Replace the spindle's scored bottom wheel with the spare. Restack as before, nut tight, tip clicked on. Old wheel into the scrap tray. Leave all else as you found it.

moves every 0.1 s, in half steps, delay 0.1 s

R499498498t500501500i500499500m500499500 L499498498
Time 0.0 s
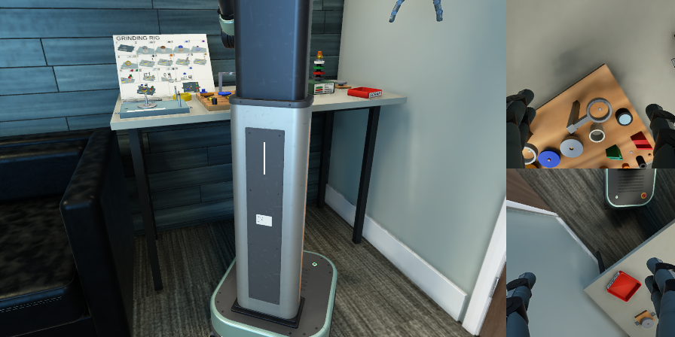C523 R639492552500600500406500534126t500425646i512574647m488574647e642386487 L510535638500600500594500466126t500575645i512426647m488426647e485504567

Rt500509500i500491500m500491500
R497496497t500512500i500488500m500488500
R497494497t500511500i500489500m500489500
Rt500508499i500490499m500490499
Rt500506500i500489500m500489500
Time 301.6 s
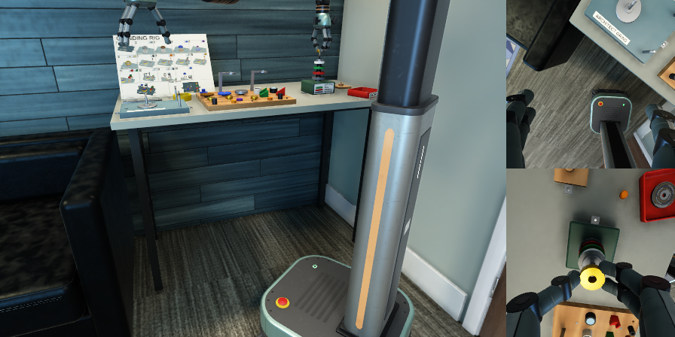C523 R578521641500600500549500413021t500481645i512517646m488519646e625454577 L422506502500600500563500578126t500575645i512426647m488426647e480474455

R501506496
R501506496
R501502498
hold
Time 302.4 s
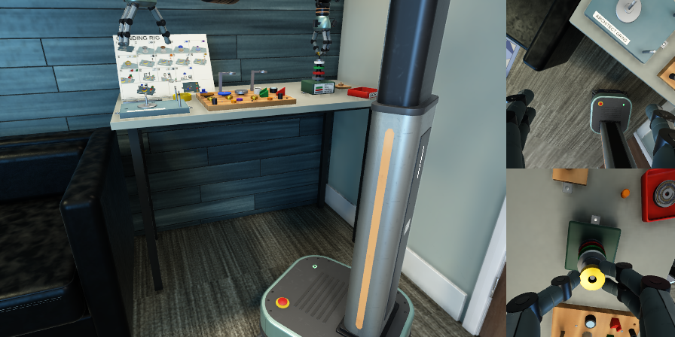C523 R578523641500600500549500413021t500481645i512517646m488519646e624456576 L422506502500600500563500578126t500575645i512426647m488426647e480474455

R501506496
R501508496
R501506496500506500500
R501502496500542500500
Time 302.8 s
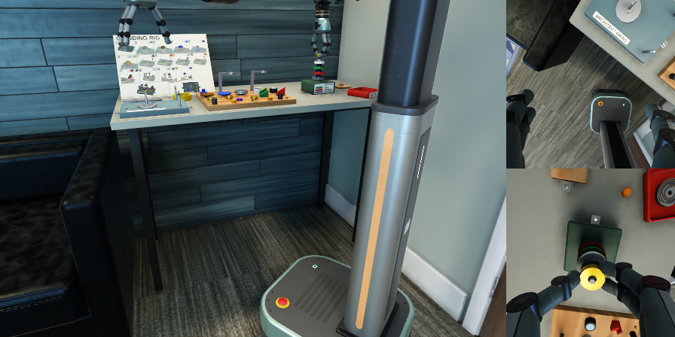C523 R578526641500600500549500413021t500481645i512517646m488519646e623457575 L422506502500600500563500578126t500575645i512426647m488426647e480474455

R501498496500582500500
R503498497500602500500
R503498497500604500500
R501498498501606498500
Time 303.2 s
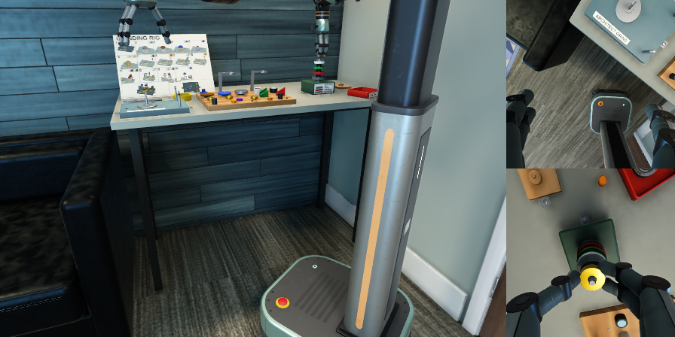C523 R578526641500600500502500400020t500481645i512517646m488520646e623457575 L422506502500600500563500578126t500575645i512426647m488426647e480474455

R501498498501608498500
R501498498502608501500
R502498499502606501500
R502498499502606501500
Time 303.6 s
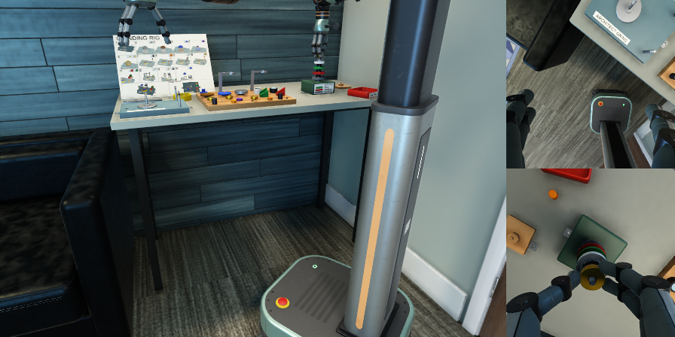C523 R578526640500600500431500427020t500481645i512517646m488520646e623457575 L422506502500600500563500578126t500575645i512426647m488426647e480474455

R502498499500606500500
R502498499500606500500
R502498499500604500500t500511496i500492498m500490497
R502498499501608498500t500504499i500497499m500497499
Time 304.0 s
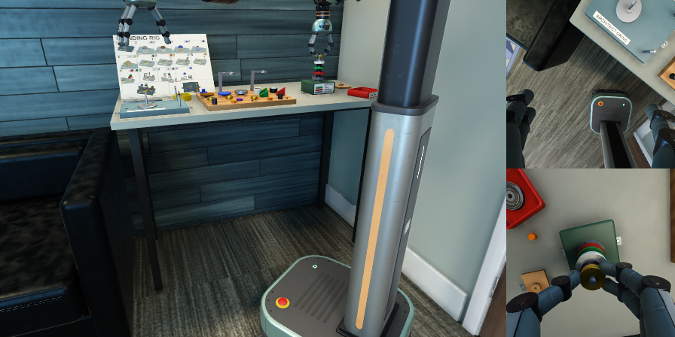C523 R578526640500600500400500495021t500481645i512517646m488520646e623457575 L422506502500600500563500578126t500575645i512426647m488426647e480474455

R502498499501600498500t500499500i500501500m500501500
R502498501502562501500t500498500i500502500m500502500
R504498501502524501500t500497500i500503500m500503500
R504498499t500497500i500503500m500504500
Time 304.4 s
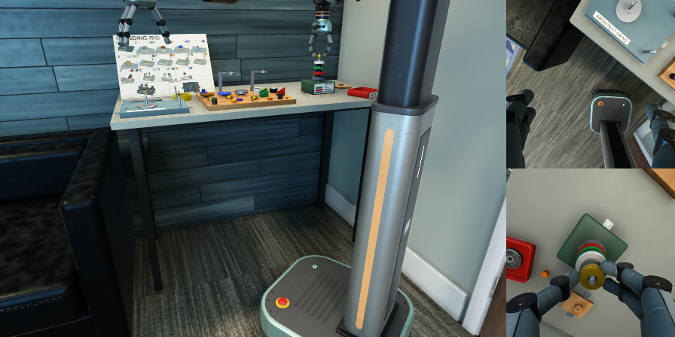C523 R578526640500600500418500557024t500479645i512519646m488521646e623457575 L422506502500600500563500578126t500575645i512426647m488426647e480474455

Rm500502500
R501498496500492500500i500501500
R501496496500454500500i500501499
R501496498500412500500
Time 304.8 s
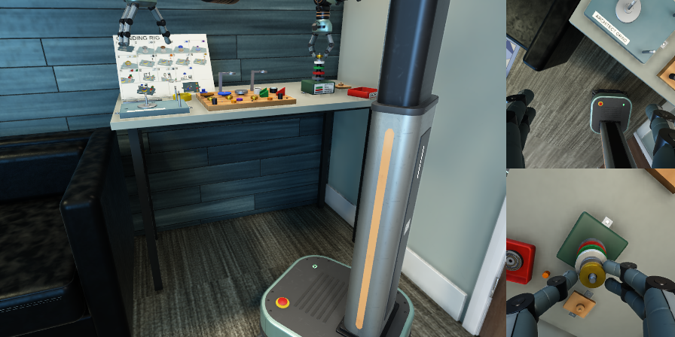C523 R579527640500600500418500557030t500476645i512523646m488524646e624457575 L422506502500600500563500578126t500575645i512426647m488426647e480474455

R501496498500392500500
R501498498500388500500
R501498498500386500500i500499501
R501496498500388500500t500499500i500501501
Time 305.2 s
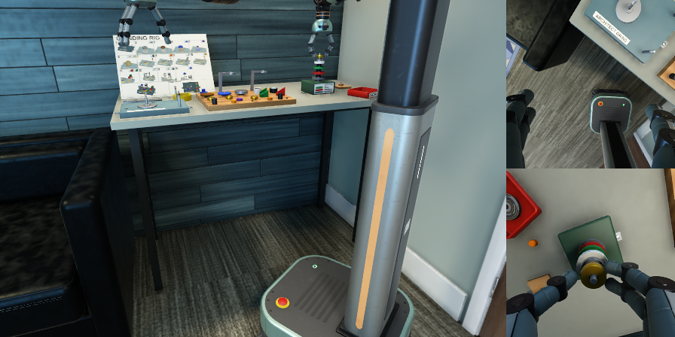C523 R579527640500600500401500489031t500476645i512523646m488524646e623457575 L422506502500600500563500578126t500575645i512426647m488426647e480474455

R499496498500388500500
R499496498500386500500
R499496496500386500500t500499500i500501500m500501500
R499496496500390500500
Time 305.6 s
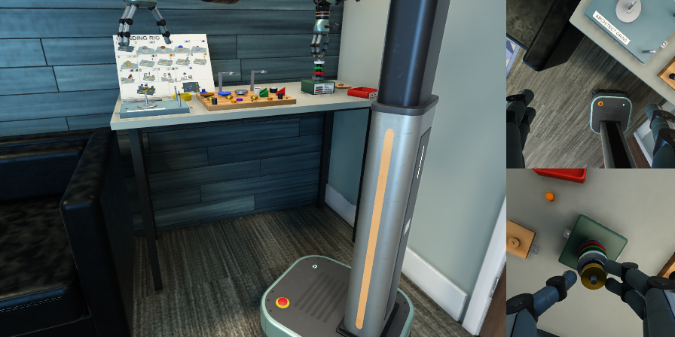C523 R578526641500600500442500419032t500475645i512524646m488524646e623457575 L422506502500600500563500578126t500575645i512426647m488426647e480474455

R499498496500386500500t500499500i500501500
R499498498500386500500
R499496498500388500500
R499496496500390500500
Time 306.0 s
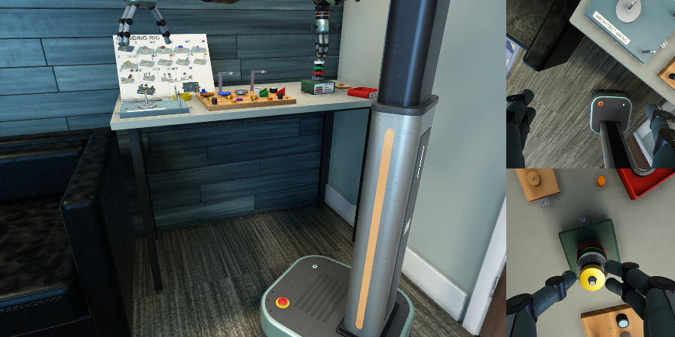C523 R578526641500600500520500402034t500474645i512525647m488525646e623458575 L422506502500600500563500578126t500575645i512426647m488426647e480474455

R499496496500386500500
R501498496500386500500
R499498496500388500500
R500498494500388500500
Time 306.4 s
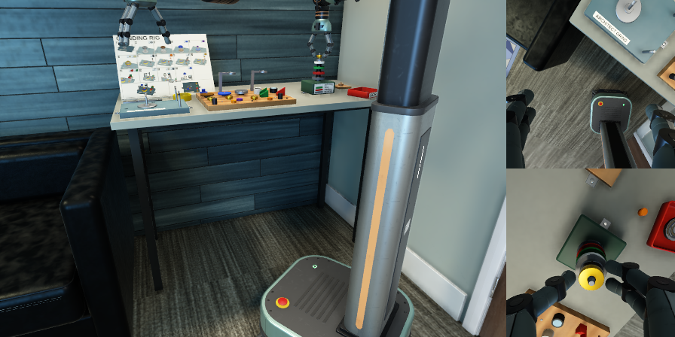C523 R578526641501600500585499448034t500474645i512525647m488525646e622458575 L422506502500600500563500578126t500575645i512426647m488426647e480474455

R502496494499388502500
R501496496499388502500
R501496496500388500500
R501496496500386500500
